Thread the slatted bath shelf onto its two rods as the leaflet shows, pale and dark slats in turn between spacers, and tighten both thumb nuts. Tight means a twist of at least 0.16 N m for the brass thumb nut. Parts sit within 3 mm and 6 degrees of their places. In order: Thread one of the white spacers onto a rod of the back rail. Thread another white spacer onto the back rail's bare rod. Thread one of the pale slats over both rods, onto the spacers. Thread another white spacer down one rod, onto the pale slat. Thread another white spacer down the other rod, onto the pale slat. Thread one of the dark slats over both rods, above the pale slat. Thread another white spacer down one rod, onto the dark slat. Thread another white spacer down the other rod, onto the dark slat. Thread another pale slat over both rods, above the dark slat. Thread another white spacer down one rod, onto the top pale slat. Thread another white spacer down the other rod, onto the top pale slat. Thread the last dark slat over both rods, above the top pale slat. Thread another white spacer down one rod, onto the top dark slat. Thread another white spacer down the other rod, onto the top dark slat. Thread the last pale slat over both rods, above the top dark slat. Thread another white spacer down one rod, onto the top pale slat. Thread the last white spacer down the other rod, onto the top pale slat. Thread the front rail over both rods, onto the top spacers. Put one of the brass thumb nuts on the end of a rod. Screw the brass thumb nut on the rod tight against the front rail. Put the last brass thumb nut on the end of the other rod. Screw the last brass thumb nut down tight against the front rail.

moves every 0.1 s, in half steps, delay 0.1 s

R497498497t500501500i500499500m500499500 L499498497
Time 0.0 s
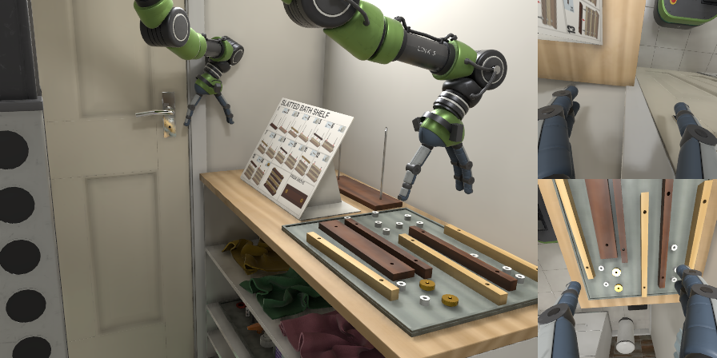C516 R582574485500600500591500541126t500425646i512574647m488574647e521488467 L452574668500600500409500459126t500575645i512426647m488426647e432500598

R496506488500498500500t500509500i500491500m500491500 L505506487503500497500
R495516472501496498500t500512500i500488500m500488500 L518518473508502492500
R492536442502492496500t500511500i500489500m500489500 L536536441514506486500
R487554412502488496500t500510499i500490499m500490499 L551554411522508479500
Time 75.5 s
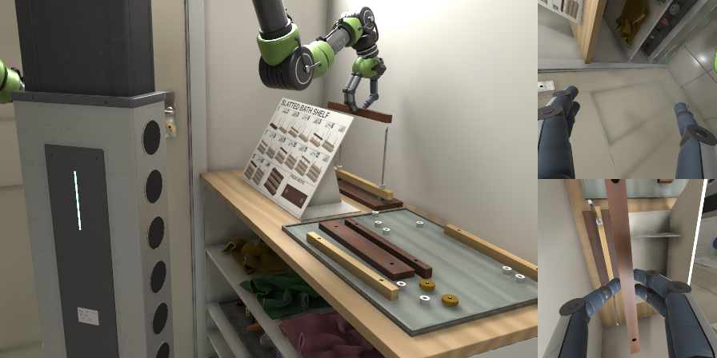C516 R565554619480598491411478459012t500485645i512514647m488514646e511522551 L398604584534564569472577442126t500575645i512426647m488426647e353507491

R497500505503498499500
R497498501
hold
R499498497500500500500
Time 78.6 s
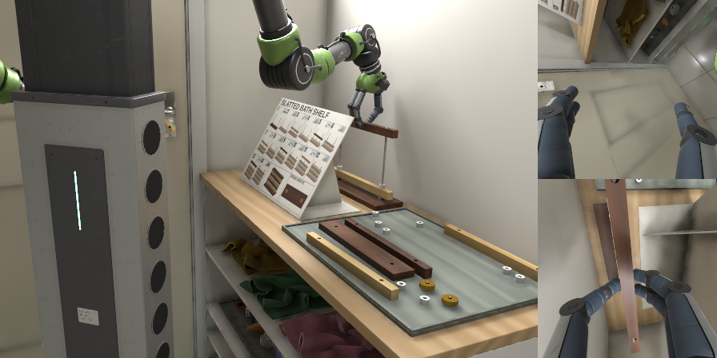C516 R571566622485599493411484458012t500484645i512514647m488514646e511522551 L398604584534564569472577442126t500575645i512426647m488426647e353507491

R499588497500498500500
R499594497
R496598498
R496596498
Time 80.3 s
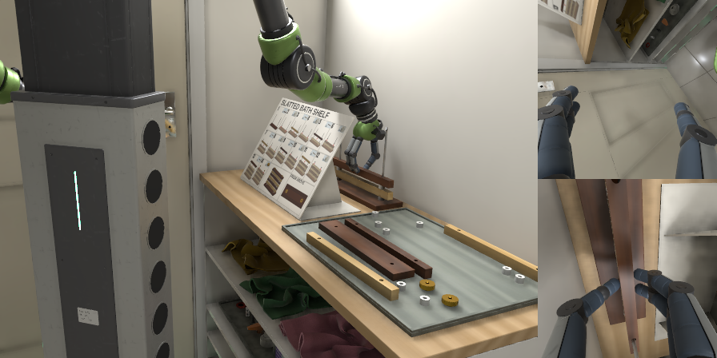C516 R571600622485599493411484457020t500480645i512517647m488518647e512521551 L398604584534564569472577442126t500575645i512426647m488426647e353507491

hold
hold
hold
hold
R495464497498502499500
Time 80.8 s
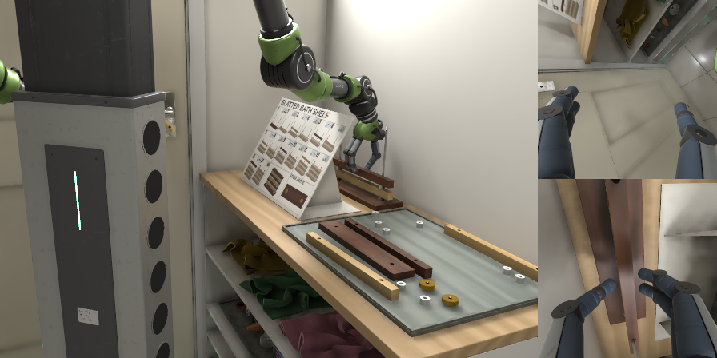C516 R571600622485599493411484457031t500476645i512523647m488523647e512521551 L398604584534564569472577442126t500575645i512426647m488426647e353507491

R490430492t500504500i500496500m500496500
R482396483495504497500t500503499i500497499m500497499
R473382469492506498500t500509498i500492498m500493498
R471378452490510497500t500501500i500498500m500498500
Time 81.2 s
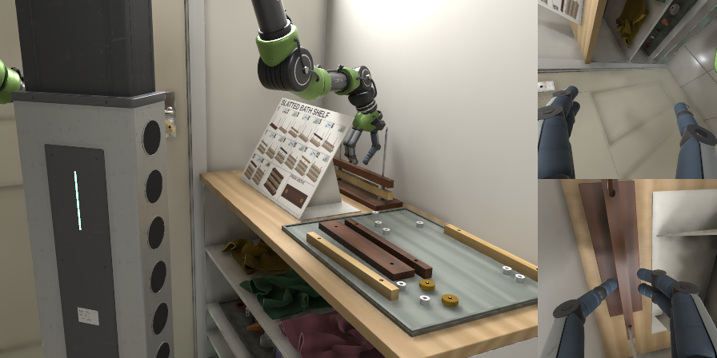C516 R570590621486599492410484459026t500478645i512521647m488521647e510523549 L398604584534564569472577442126t500575645i512426647m488426647e353507491

R475380438490512497500t500507498i500494498m500494499
R485386423492512498500t500498501i500501501m500502501
R497398409494512499500m500501501
R515416394497512501500i500503501
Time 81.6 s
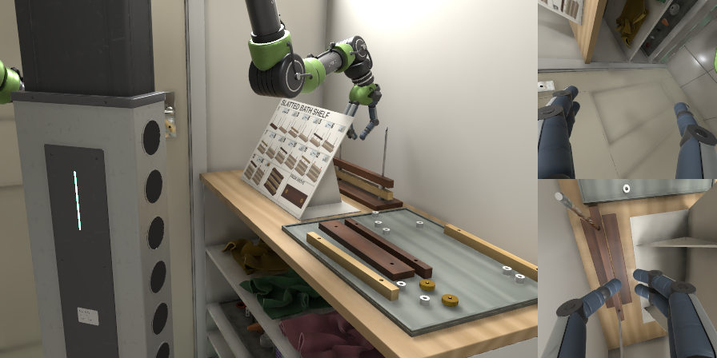C516 R566570612488599489408485465016t500483644i512516645m488517646e505526544 L398604584534564569472577442126t500575645i512426647m488426647e353507491

R530438382500512500500
R545468376504510500500
R552496376505510498500
R548532383506512497500
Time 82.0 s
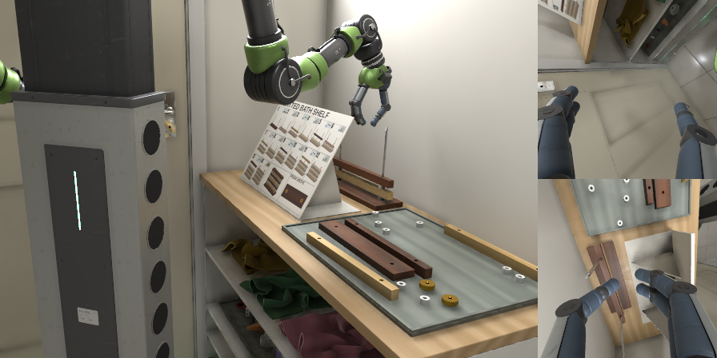C516 R570559594487599490405485471022t500480645i512519647m488519647e503528535 L398604584534564569472577442126t500575645i512426647m488426647e353507491

R536562392506514494500
R515588406504516493500
R499602415501516489500
R483610422500516488500
